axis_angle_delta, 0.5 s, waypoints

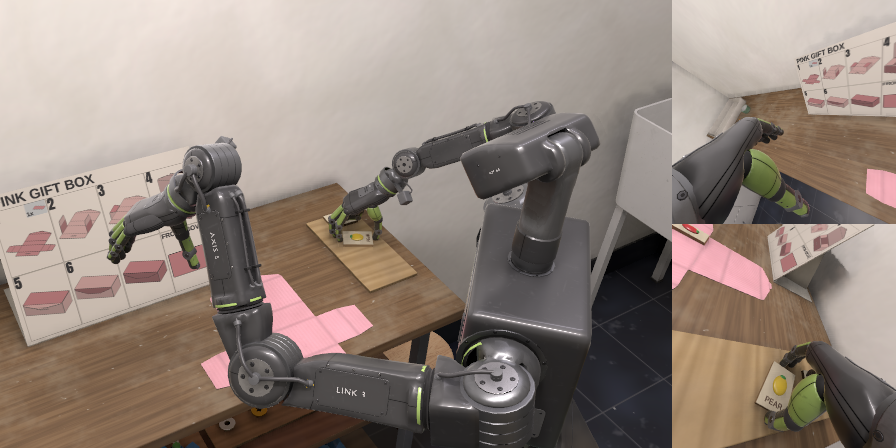R 372 -515 23, 1 1 -100, 96 28 1, 73, tips 15 3 124, 24 86 125, 7 96 125, -10 40 66, -21 39 60. L 587 59 355, 0 0 -100, -100 0 0, 96, tips 15 12 123, 21 -106 124, 4 -106 125, -13 -107 122, -28 -104 102. Base. Camera 117 955 1166, 16 -78 -60, -97 -24 5

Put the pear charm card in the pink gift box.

right position: -0.1 0.0 -0.5; rotation: 0.06 0.95 0.30 0.4; gripper: 5.0; thumb: 0.2 2.7 -0.1; index: -0.1 -1.4 -0.1; middle: -0.1 -1.2 0.0; ring: 0.0 0.0 -0.5; little: 0.1 0.0 -0.3
left position: 0.0 0.0 0.0
base: 0.0 0.0 0.0
